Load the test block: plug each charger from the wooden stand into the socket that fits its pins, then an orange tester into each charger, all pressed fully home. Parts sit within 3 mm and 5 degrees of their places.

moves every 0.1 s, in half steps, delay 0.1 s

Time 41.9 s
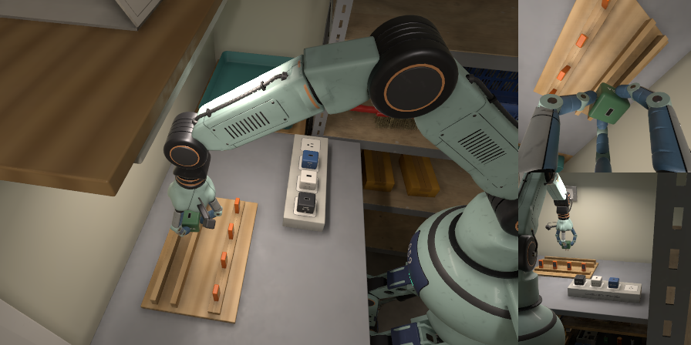C550 R471666353485599503401485494038t500479642i527511645m472511645e557555344

R589490593523460526500
R590494590527458521500
R588496592529456508500
R588498594531454497500i461485475m539485475
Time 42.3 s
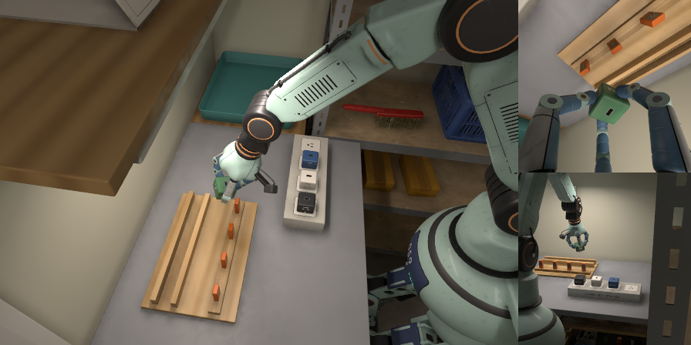C550 R490663374464593510413471460038t500479642i527511645m472511645e573543349

R586502595532454490500
R587502593528456485500
R585502594524456481500
R586504595519456474500
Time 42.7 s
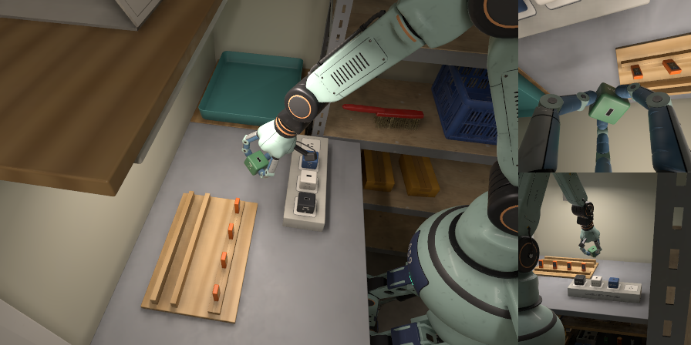C550 R507663392465592517428486432038t500479642i527511645m472511645e579540352

R584506596510456466500
R582508597501456462500
R583512599491458461500
R581516596484462465500i460486475m540485475
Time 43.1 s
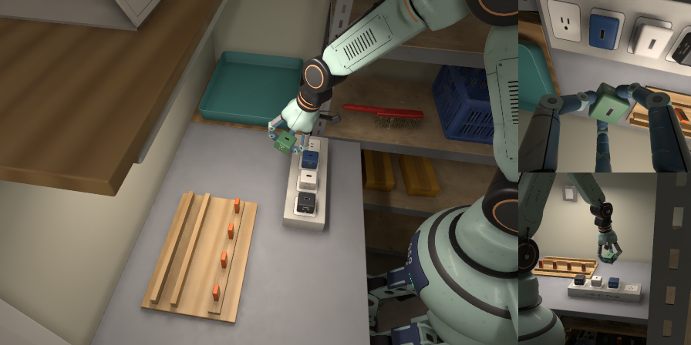C550 R526664413480597515455504411038t500479642i527511645m472511645e582541361

R575524588483468473500
R565534575486474481500
R544544553493482488500
R526548531497488495500
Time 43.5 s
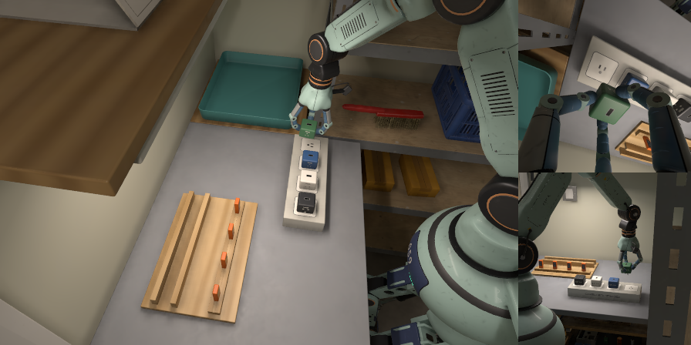C550 R542669431497600500479499402037t500479642i527511645m472512645e581549377

R510538513499494498500
R502526503t500518491
R500514500
hold
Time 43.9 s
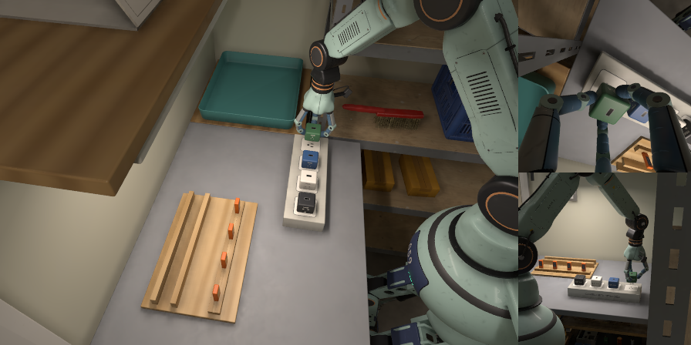C550 R546678435500600498485498401037t500479642i527511645m472512645e579554383

hold
hold
R500502500498500501500
R502508499494500501500
R504510500490500503500
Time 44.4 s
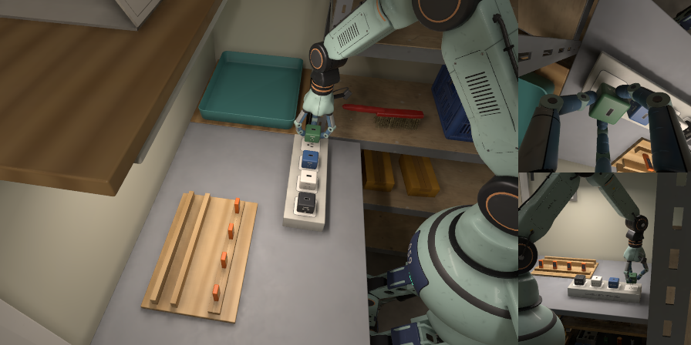C550 R546679435499600497484497401037t500479642i527511645m472512645e579554383

R503510501493500504500t500517491i459486474m541486474
R500510500497500502500
R499510498
R500510500
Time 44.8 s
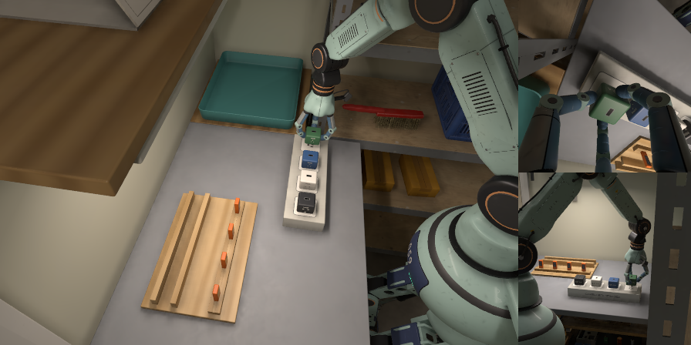C550 R547681435497600493485492402037t500479642i527511645m472512645e579556386

R500508500
R500508500
R500506500
R500504500
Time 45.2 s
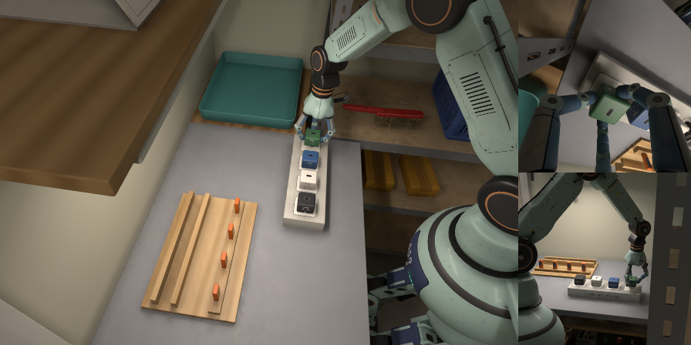C550 R546683435497600492485492402037t500479642i527511645m472512645e578557387

Rt500516492
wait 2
R500506500
R500512500
R500518500
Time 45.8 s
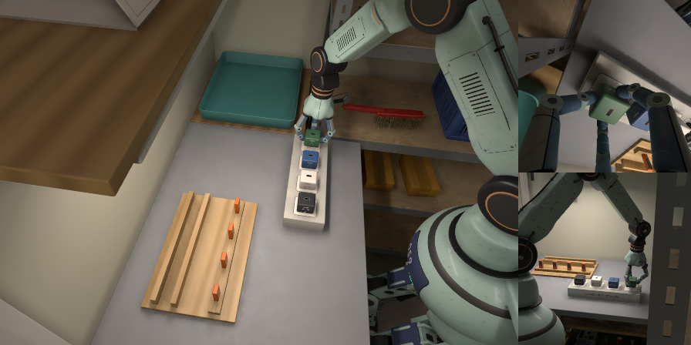C550 R546684435497600492485492402037t500479642i527511645m472512645e578558387

R500520500
R500520500
R500524500
R500524500t500515493m541487475
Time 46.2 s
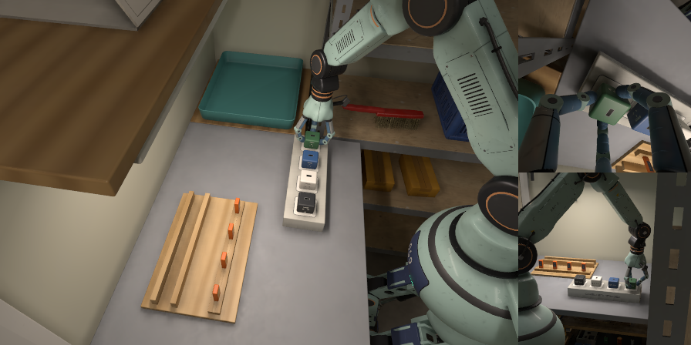C550 R546686435497600492485492402037t500479642i527511645m472512645e577559388

R500522500
R502520499t500519490i463483477m538482477
hold
hold
R500512500
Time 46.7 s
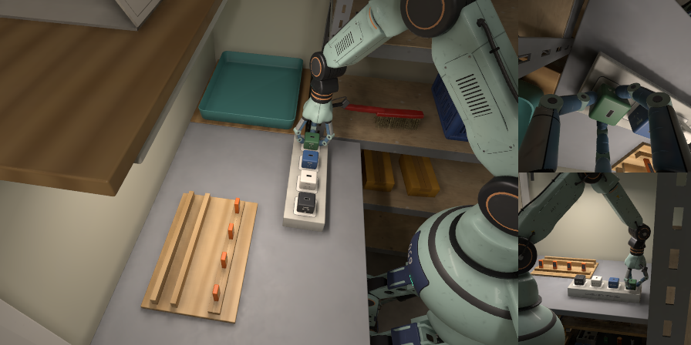C550 R546687435497600493485492401037t500480642i527511644m472511645e577560388

R502504499
R502500499
R502496499
hold
